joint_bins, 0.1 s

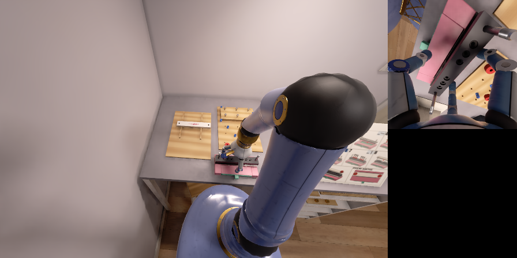R joints -11 11 -16 139 5 31 -10, 351 -19 56, -1 -1 -100, 100 3 -1, 93, tips 0 -53 147, 50 29 146, -46 27 146. Torso joints 595. Base. Head 5 52. Camera 16 157 703, 62 5 -78, 8 -100 0

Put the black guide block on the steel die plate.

127 124 127 125 125 135 131 163 128 128 128 128 128 128 128 128 128 128 128 128 128 128 128
